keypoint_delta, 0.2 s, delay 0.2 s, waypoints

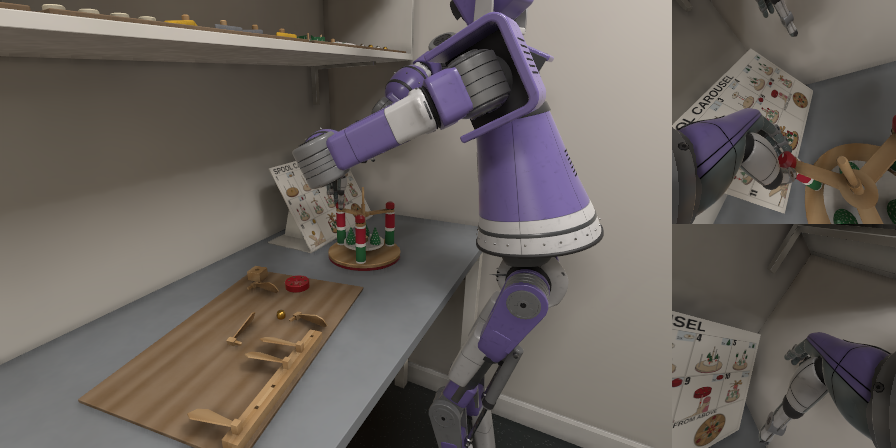R 111 209 1392, -5 91 42, -11 -42 90, 96, tips 15 -12 123, 21 106 124, 4 106 125, -13 107 122. L -1 345 1182, 2 100 2, 10 2 -100, 20, tips 16 -29 124, 23 -64 125, 6 -63 125, -10 -40 62. Base. Camera 501, -1 33 94, 100 4 0

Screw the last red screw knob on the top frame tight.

R500500500501500500499500500t500500500i500500500r500500500 L500500500493499515507500486t501480494i498511497m500508497r500500497 B500500500
